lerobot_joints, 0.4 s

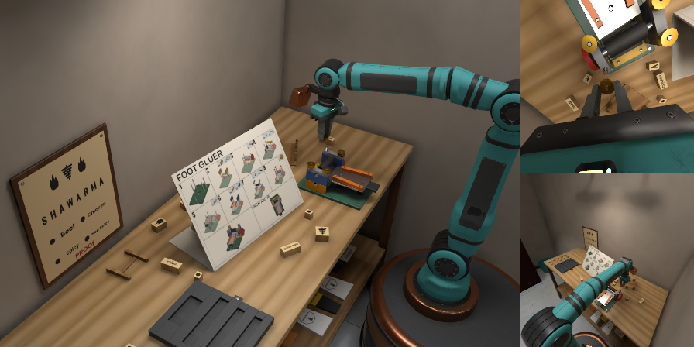R joints -3 -9 108 0 81 19, 563 25 150, 0 0 -100, 28 96 0, 25. Base. Camera -43 1501 1110, 41 -70 -58, -86 -51 2
{"j1.pos": -2.7, "j2.pos": -9.0, "j3.pos": 107.9, "j4.pos": 0.2, "j5.pos": 80.9, "j6.pos": 18.7, "grip.pos": 22, "forward.pos": 0.0, "left.pos": 0.0, "turn_left.pos": 0.0}

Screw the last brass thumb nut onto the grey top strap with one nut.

{"j1.pos": -2.9, "j2.pos": -9.3, "j3.pos": 108.9, "j4.pos": 0.1, "j5.pos": 80.4, "j6.pos": 17.7, "grip.pos": 13, "forward.pos": 0.0, "left.pos": 0.0, "turn_left.pos": 0.0}
